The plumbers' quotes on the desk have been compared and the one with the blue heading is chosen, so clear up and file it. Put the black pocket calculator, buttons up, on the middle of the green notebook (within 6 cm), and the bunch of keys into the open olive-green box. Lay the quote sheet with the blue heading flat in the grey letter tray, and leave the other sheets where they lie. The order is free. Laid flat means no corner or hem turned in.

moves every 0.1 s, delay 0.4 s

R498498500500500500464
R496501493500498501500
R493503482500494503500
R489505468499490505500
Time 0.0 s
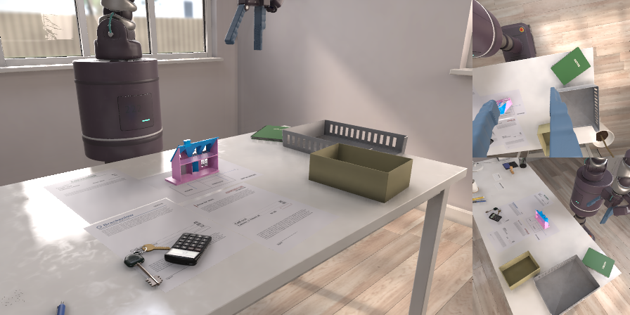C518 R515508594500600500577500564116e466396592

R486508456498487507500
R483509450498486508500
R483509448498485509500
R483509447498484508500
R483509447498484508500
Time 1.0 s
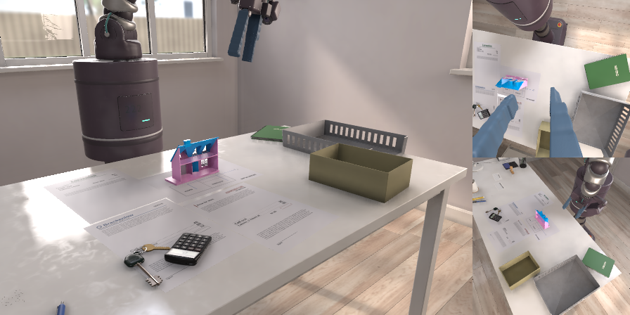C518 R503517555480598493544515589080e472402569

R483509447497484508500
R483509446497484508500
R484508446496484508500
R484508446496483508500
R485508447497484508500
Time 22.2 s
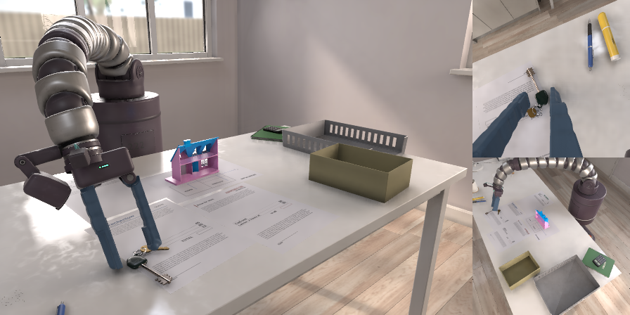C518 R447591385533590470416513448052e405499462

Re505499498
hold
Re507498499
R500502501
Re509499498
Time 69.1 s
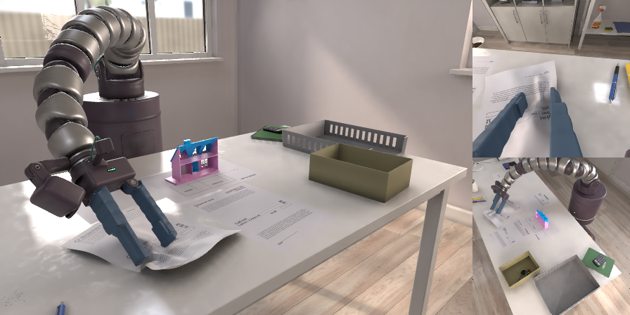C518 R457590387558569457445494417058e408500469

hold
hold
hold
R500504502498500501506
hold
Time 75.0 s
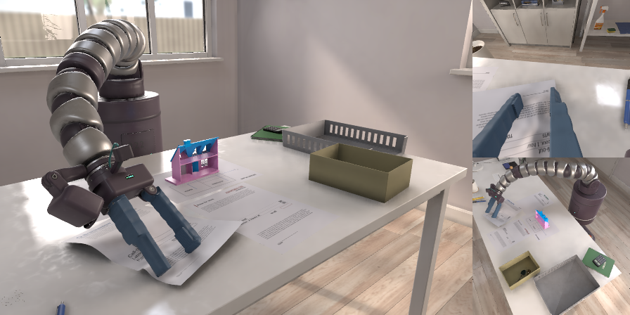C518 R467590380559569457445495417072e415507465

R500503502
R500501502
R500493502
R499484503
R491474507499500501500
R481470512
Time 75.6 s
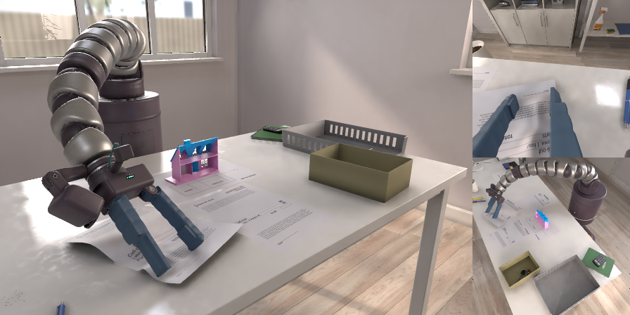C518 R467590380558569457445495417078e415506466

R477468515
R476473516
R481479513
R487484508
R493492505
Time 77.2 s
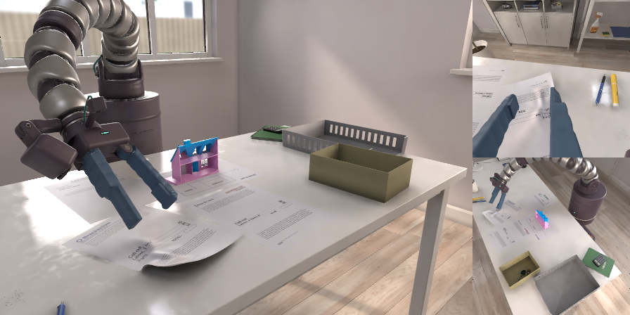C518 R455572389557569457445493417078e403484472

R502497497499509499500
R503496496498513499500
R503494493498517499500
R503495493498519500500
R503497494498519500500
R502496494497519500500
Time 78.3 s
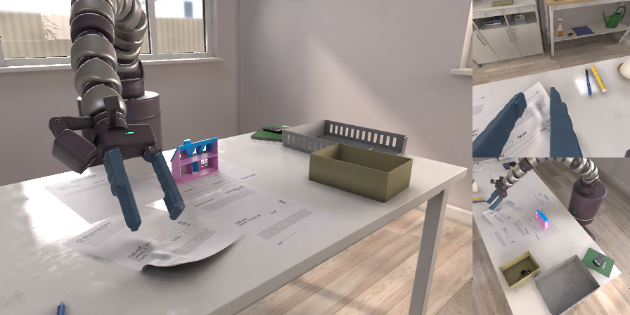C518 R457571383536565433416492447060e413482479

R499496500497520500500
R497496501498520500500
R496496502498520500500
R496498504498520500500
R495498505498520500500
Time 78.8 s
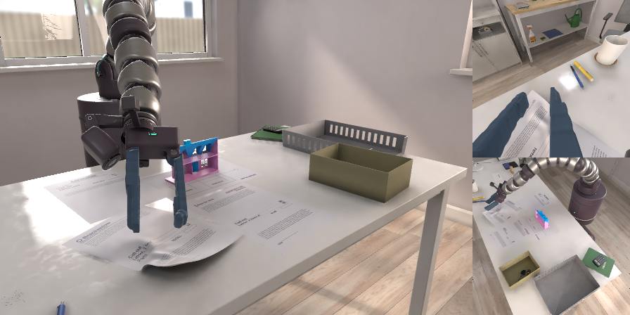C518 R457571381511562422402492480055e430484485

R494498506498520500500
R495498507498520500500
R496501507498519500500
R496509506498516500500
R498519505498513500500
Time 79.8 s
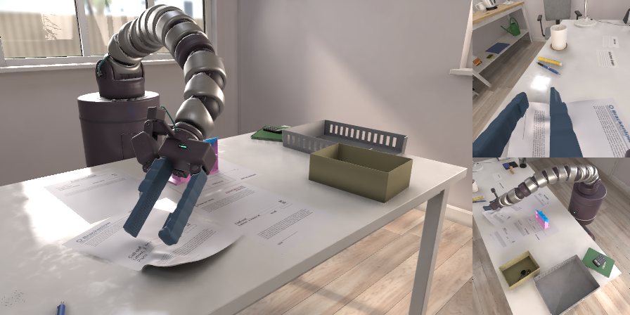C518 R453577385462560429410495544055e463496488

R499512501
R500505501
hold
R499504501
R499505501501500500504
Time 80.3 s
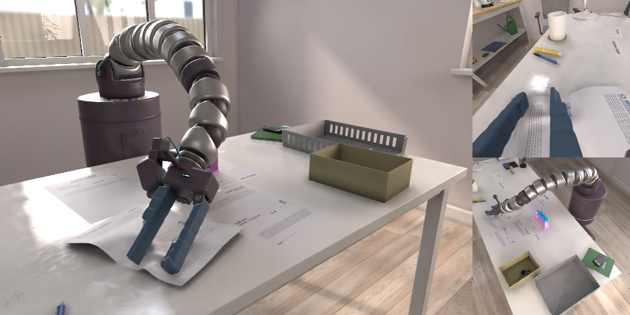C518 R453589385461559429411495544055e466509487

hold
hold
hold
R499504501501500501505
hold
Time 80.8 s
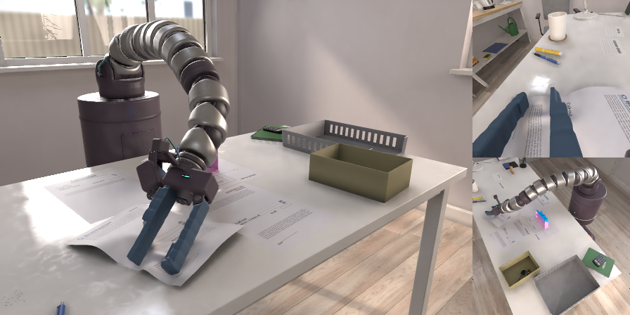C518 R453589385462558428410496544057e466510487

R499504501501500500506
hold
hold
hold
hold
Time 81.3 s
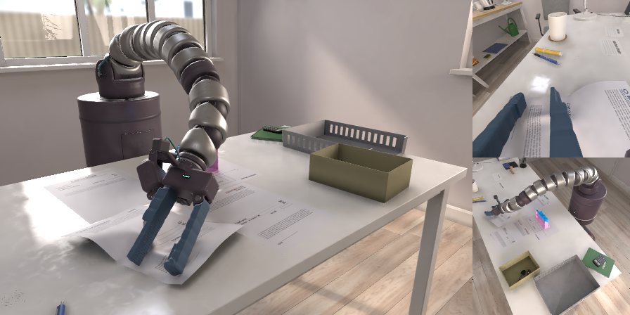C518 R453589385462558428410496544064e466510487

hold
hold
hold
hold
hold
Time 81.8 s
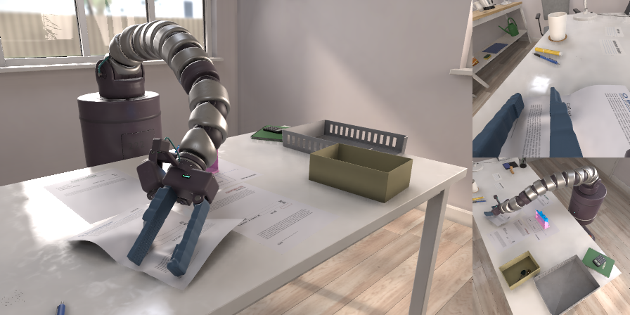C518 R453589385462558428410496544066e466510487

hold
R499496501
R499488502501500500483e501492502
R500480507501502500500
R503477514501504501500
R505477520500507501500
R508478524500509500500
R507482522500508500500
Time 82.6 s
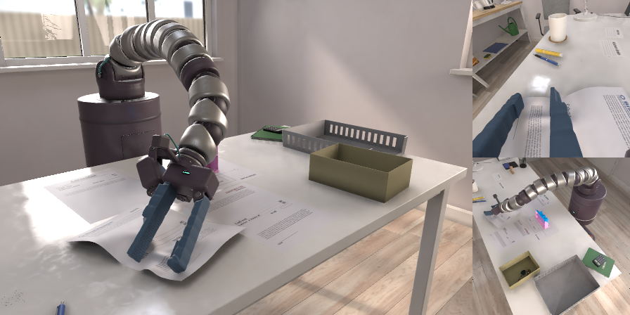C518 R453587385462559429410496544062e466508488

R505486516500506500500
R501492508
R499496503500502501500
hold
hold
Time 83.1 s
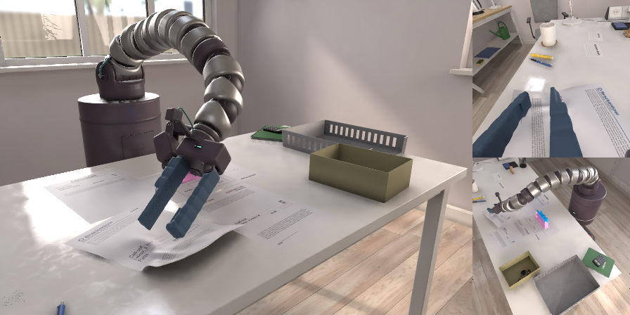C518 R456577396454559433416496554049e471499493

hold
R510499493500496500500
R518502485500493500500
R518513485500493500500
R513521488499494499500
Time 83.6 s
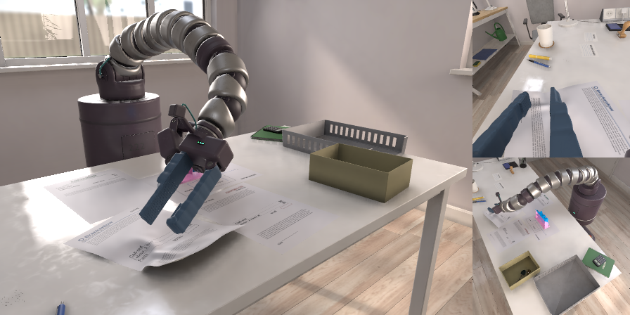C518 R456576397452558435417495556049e473498494

R508523493
R502522499
R500516500
R499509500500499500500
R499505500
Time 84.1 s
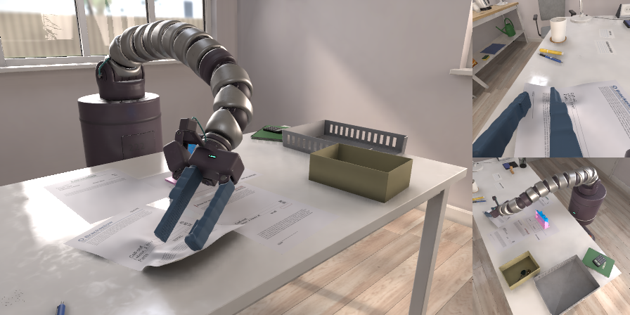C518 R464583390458559431413495548049e474506492

R499500501
R499489501
R498478502500501500500
R490481509500505500500e502487503
R483495515500508500500e505499506
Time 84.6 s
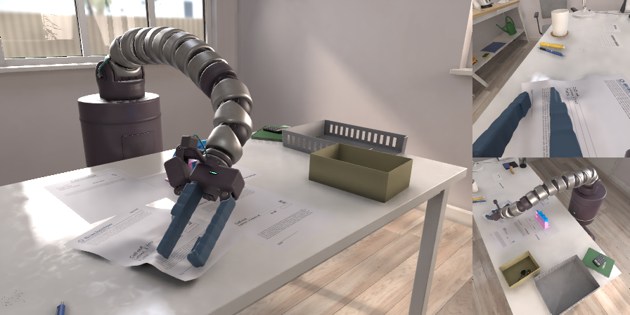C518 R464589390459559430412495548049e474513491

R487508512500507500500e505511503
R495513505
R499512501
R500508501
R499504501
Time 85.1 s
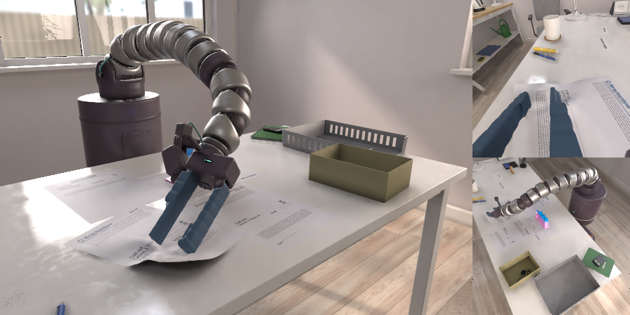C518 R460585394455559433416496553049e474507493

R499500501
R499489500
R498479502
R491482511500505500500
R485494519501509500500
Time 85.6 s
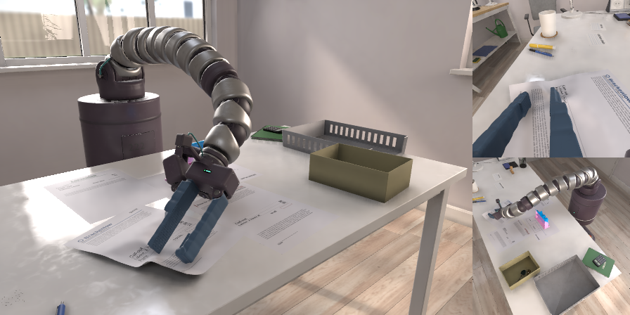C518 R459589394453559434417496555049e475513493

R489507514501507500500
R495513505500503501500
R498513501
R499509501
R499504501
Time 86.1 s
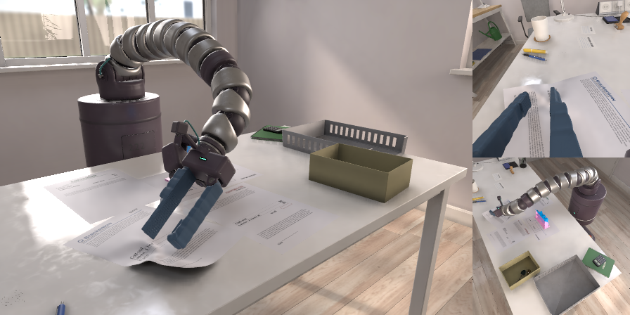C518 R456584398450559437420496560049e475506494

R499500501
R499489501
R498477501501500500510
R496475502501497501500e495477503
R495482504501494501500
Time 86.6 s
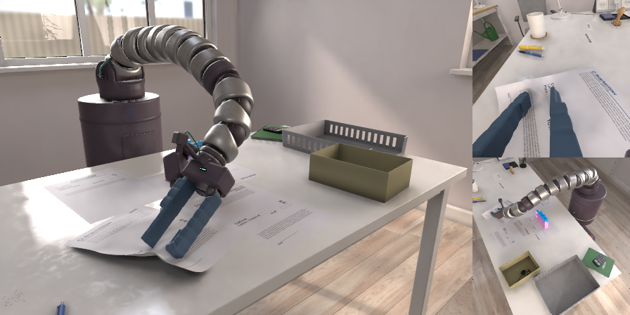C518 R455589399448558438422495562049e476512494

R495483507501491502500
R494479508502488503500
R493479509503487503500
R493480508503488502500
R494484506503491501500
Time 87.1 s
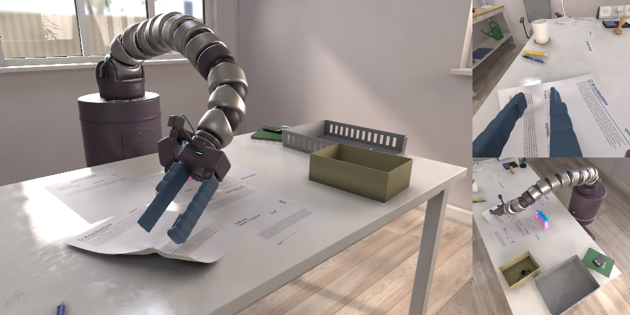C518 R454581400451558435418494556059e473502495

R495488504502494501500
R496494502
R498497501501500500500
hold
hold
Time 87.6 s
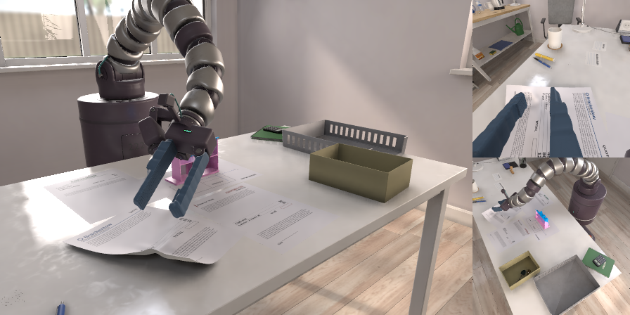C518 R452571404465558426407489536059e460483497

R498500490500502498500
R496504478499503497500
R494511470498504496500
R494517469497504495500
R496521479497502497500e505534491
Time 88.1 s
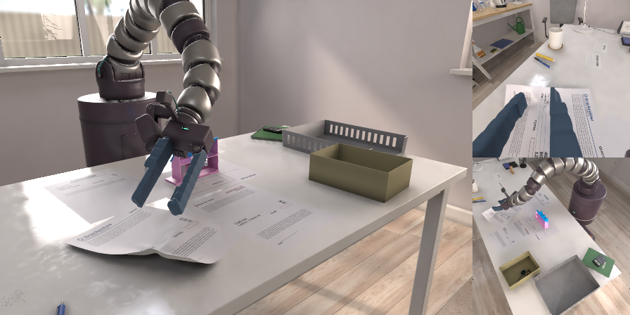C518 R451571404465558427407488535059e458481497

R498525492
R499523499
R499522501
R501515501
R500511501
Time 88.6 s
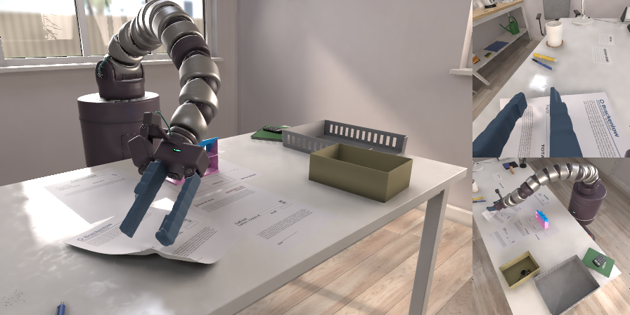C518 R449580390463560429409494542059e461494490

R499506501
R499501501
R499494501
R499485501500500500511
R498476502500499500500
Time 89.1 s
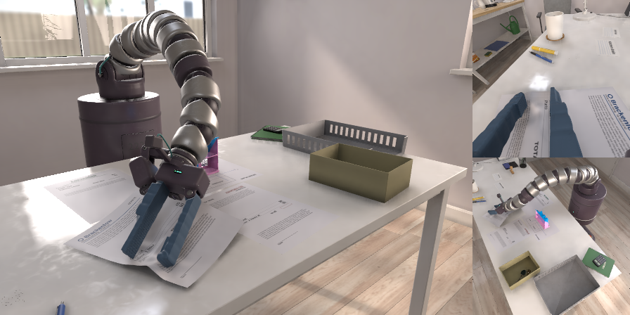C518 R449589390464559427409495541059e462504490

R497473504501498501500
R495472509502494502500
R492475514503489503500
R491479517504487503500
R491484515504488503500e464473503
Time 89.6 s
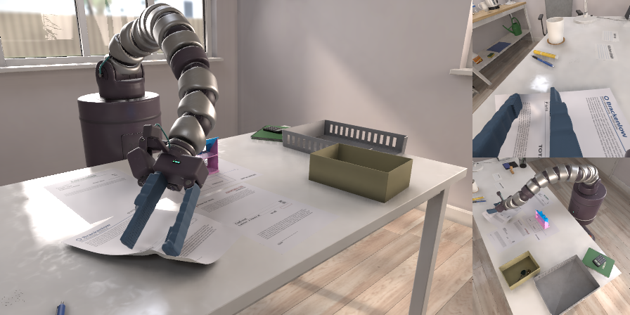C518 R449583391465559427408495540070e460499490

R493489512504491503500
R495491509503494502500
R497495505502497501500
hold
hold
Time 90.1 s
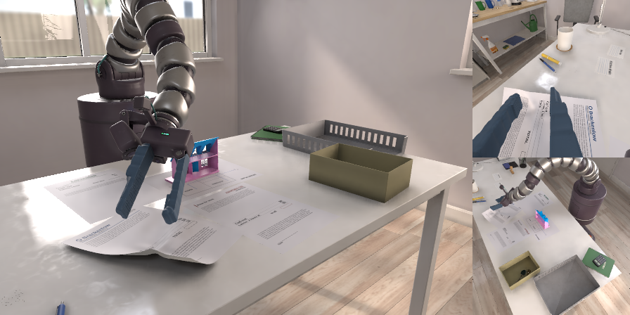C518 R447572398479559422402490519070e445481492

hold
hold
R498497501
hold
hold
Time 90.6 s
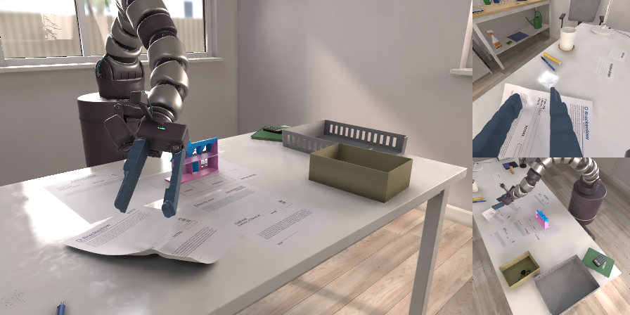C518 R446571399481561423402488514070e439478492

hold
R502498499501496500495
R505498496502491500500
R507499493503487500500
R509500493504484500500
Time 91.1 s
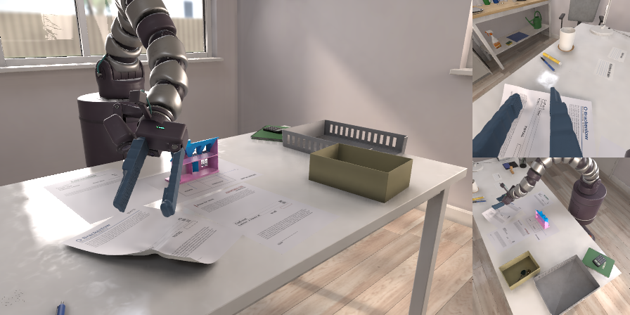C518 R445571399481561423402488515070e439477492

R510500493505481500500
R511500493505480499500
R510500493505481499500
R510499492505480499500
R510499492504480498500
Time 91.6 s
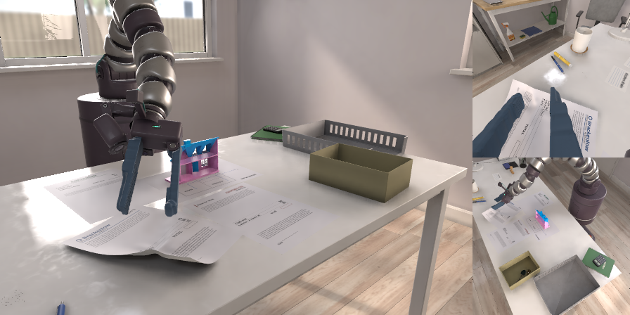C518 R449571396496565424401486494065e433475490

R509498493504480498500
R508497495503480498500
R508498497502480497500
R507499498501480496500
R505500498500480496500
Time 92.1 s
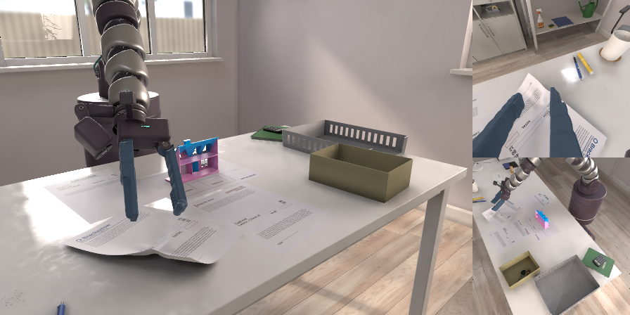C518 R454572392521571433409488459065e423472483

R504501501499480496500
R503500502498480495500
R503504503497481495500e477522485
R501510503497483495500e480527484
R501519503498488496500e488532488
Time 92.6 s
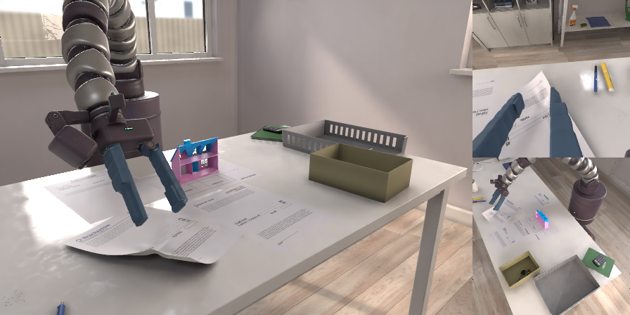C518 R458573390545572447429493430065e412476476

R500527503
R500529502499498498500
R500523501
R500519502
R500512502
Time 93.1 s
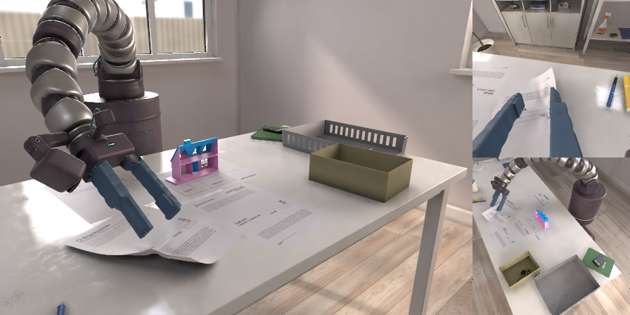C518 R459580391562568460451494413065e402487469

R500505501
R500504500500501501504
hold
R500503501499500501507
hold
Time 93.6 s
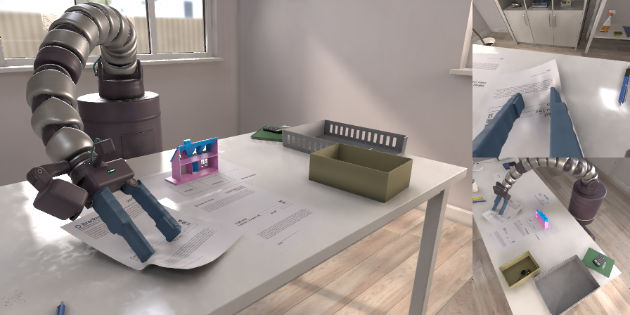C518 R459590391564566461452495413065e402499467

hold
hold
hold
hold
hold
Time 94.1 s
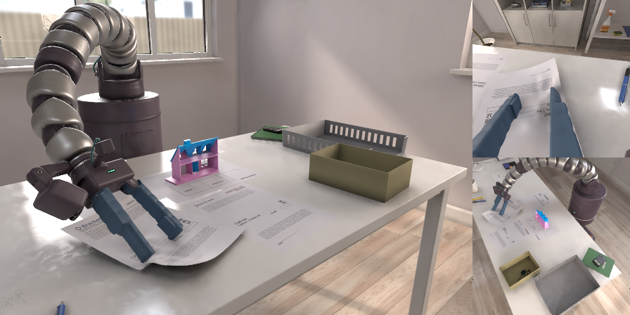C518 R459590391564566461451495413072e402499467

hold
R500494501
R500484501
R500472500
R498465503500500501512
R492462509501499503500
R484459516502498505500
R472472527504498509500
R463488535506497512500
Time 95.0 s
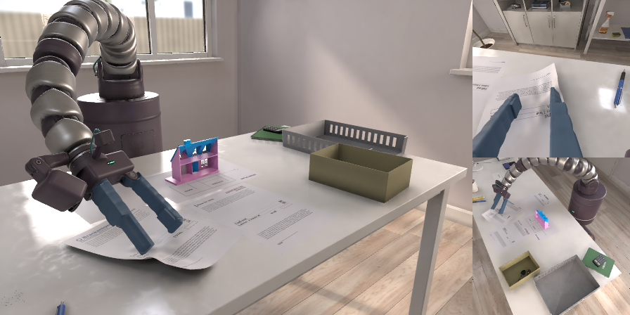C518 R459584391563567460451494413072e402494468

R458501535506497511500
R458508531505497508500
R467510523503498505500
R476509515
R487505507
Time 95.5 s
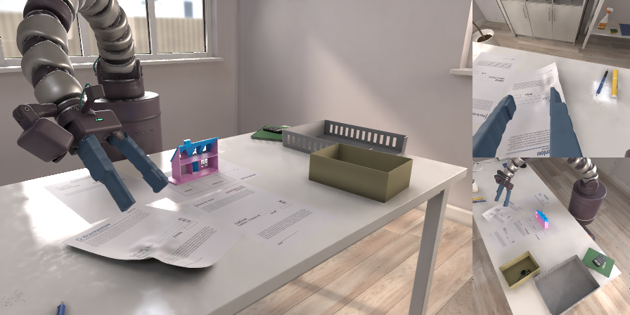C518 R447569401555575463453491412084e396472475

hold
hold
hold
hold
hold
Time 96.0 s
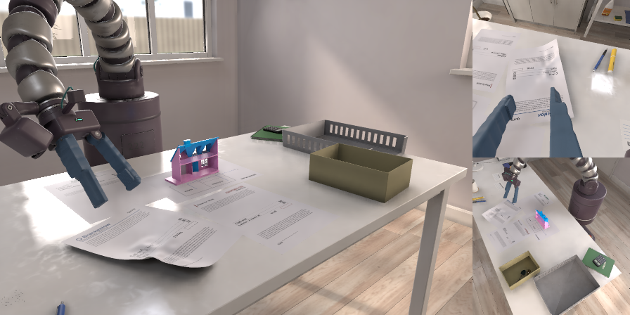C518 R432574411550580467456491411084e387469479

R501498501
hold
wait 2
R502508500501499501500
R503520499501499503500
R504528499501498504500
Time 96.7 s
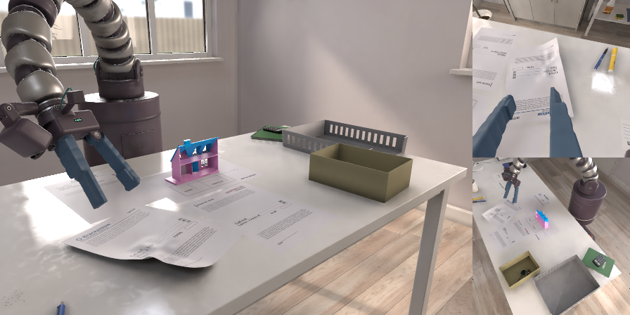C518 R432574411550581468456491410084e387468479

R504529500501498504500
R503524501501499503500
R502515501
R500509501
R500507502
R500504502
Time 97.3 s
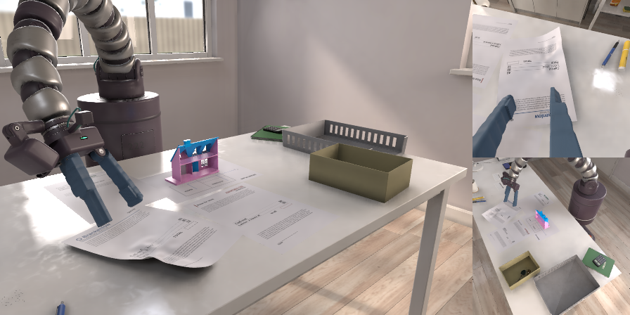C518 R433584410547583471459492409084e392476474

hold
hold
hold
hold
hold
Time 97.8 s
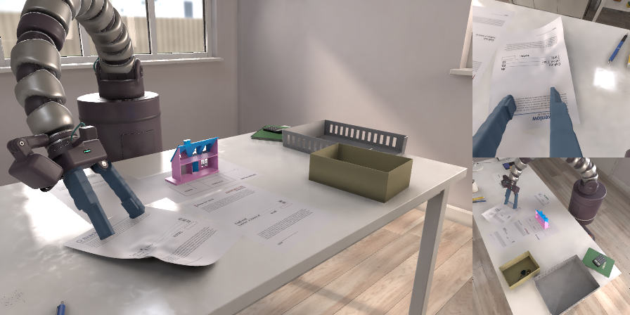C518 R434591410546584472460492409084e392480472

hold
R502502505500499500493
R504502508500497500479
R505502510500496500500
R504502509499497501476
R503502509497497502500
R504502509495497502480
R504503509492497503500
R503502507489498505480
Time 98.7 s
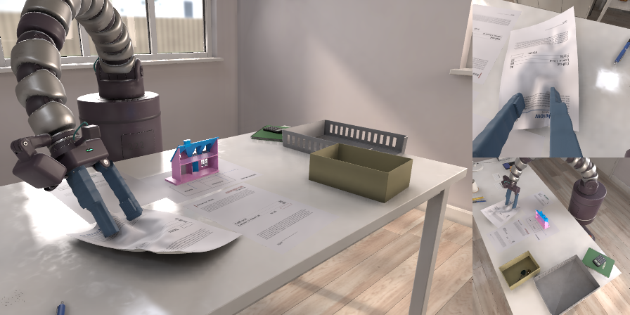C518 R435591413548584475463494407061e392480472

R503502507488500506500
R502501506488501505500
R502502508490502505500
R502503507495501504495
R502504505499500502500
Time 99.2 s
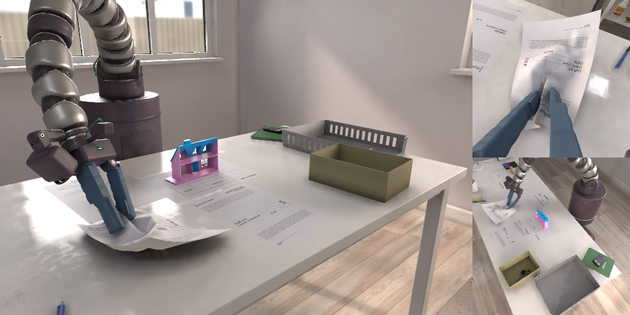C518 R437591416545582465467479408020e392478477

R501501502
R501500502
R501499502500500500487
hold
hold
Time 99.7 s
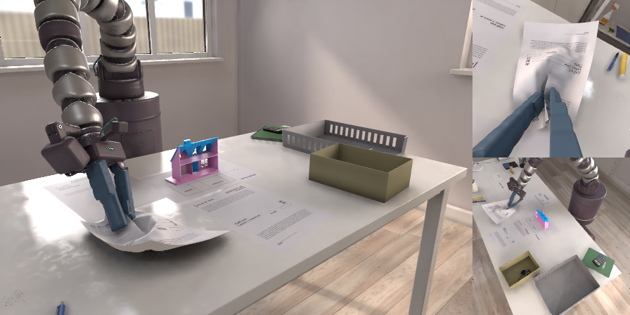C518 R438591418540580455467466412013e389480484

hold
hold
hold
hold
hold
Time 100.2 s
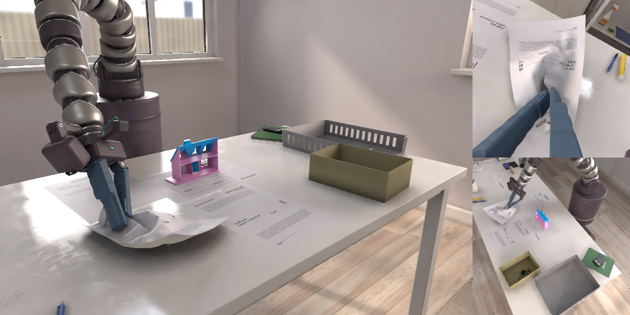C518 R438590418539580454467466412001e389479485

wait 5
R501492503
R501483503
R502475503500500499500
R504470504500499498500
R506464505499499497500
R508460506499500497500
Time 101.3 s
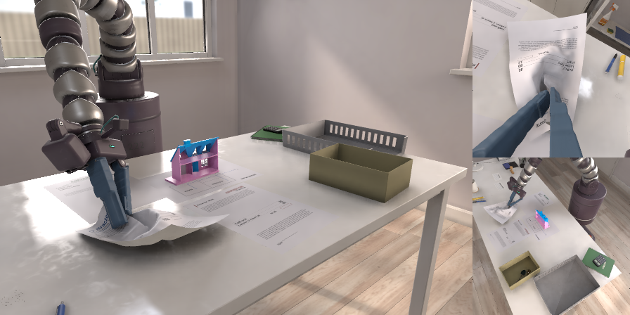C518 R438588418539580454467466412001e389478485

R511456508499500497500
R514456511499500496500
R520460515499500496500
R527463518499500497500
R535472523500501498500
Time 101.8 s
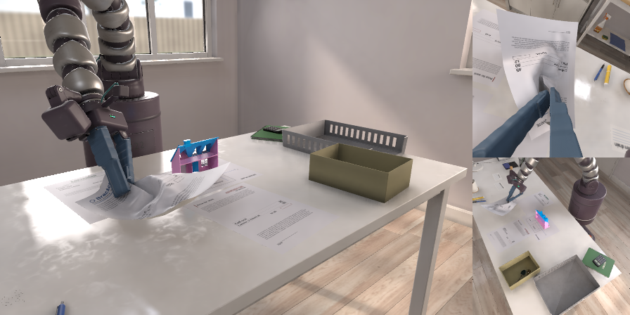C518 R441570420542577452465465413001e389465490

R541480527500503498500
R544487529499503498500
R544490529499503498500
R545491531500503498500e520502513
R545492531500503499500e520504512
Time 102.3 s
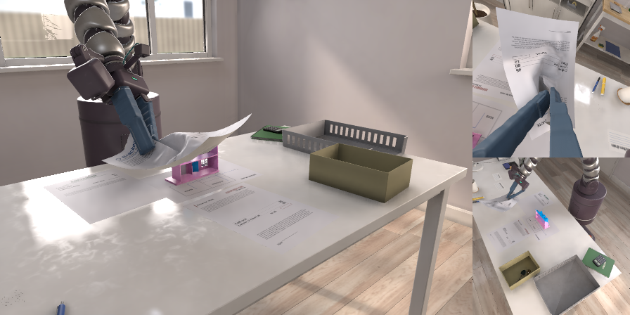C518 R455552430544574450461465415001e396450501

R545492531499504499500e523506511
R545491531498504499500e527506512
R544491532498504499500e530505513
R543492533499504499500e532504513
R542492535499504499500e534503515
